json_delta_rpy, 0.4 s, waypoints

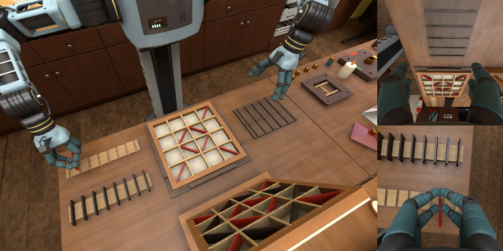R 399 -470 78, 40 4 -92, 9 -100 0, 0, tips 19 -6 131, 19 7 130, -19 9 131, -19 -9 131. L 448 231 172, 0 -30 -95, 100 0 0, 112, tips 19 66 131, 19 -66 131, -19 -66 131, -19 66 131. Base. Camera 767 -214 622, -51 22 -83, 42 91 -1

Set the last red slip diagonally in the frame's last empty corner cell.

{"right": {"position": {"x": -8.6, "y": 169.9, "z": 2.3}, "rotation": {"roll": 0.5, "pitch": -2.1, "yaw": 20.4}, "thumb": {"thumb_x": 0.0, "thumb_y": 2.7, "thumb_z": -0.9}, "index": {"index_x": 0.0, "index_y": -3.7, "index_z": -1.7}, "middle": {"middle_x": 0.0, "middle_y": -4.4, "middle_z": -1.3}, "ring": {"ring_x": 0.0, "ring_y": 3.9, "ring_z": -1.5}}, "left": {"position": {"x": 0.2, "y": 0.3, "z": 0.1}, "thumb": {"thumb_x": 0.0, "thumb_y": -0.1, "thumb_z": 0.0}, "index": {"index_x": 0.0, "index_y": 0.1, "index_z": 0.1}, "middle": {"middle_x": 0.0, "middle_y": 0.2, "middle_z": -0.2}, "ring": {"ring_x": 0.0, "ring_y": -0.3, "ring_z": -0.2}}}
